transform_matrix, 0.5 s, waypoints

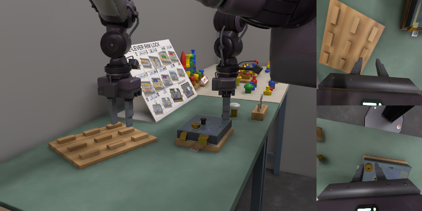R 336 -19 917, -1 0 -100, -60 80 1, 32. L 446 297 943, 0 -1 -100, -93 -37 1, 39. Base. Camera -214 708 1208, 74 -61 -28, -64 -77 -2
right matrix: -0.799 -0.602 -0.011 0.336 -0.602 0.799 0.003 -0.019 0.007 0.009 -1.000 0.917; gripper: 0.032
left matrix: 0.372 -0.928 -0.003 0.446 -0.928 -0.371 -0.007 0.297 0.006 0.005 -1.000 0.943; gripper: 0.039
base: 0.000 0.000 0.000

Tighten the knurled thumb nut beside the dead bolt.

right matrix: -0.263 -0.965 -0.012 0.337 -0.965 0.263 -0.006 -0.019 0.009 0.010 -1.000 0.917
left matrix: 0.372 -0.928 -0.003 0.446 -0.928 -0.372 -0.006 0.297 0.005 0.005 -1.000 0.943
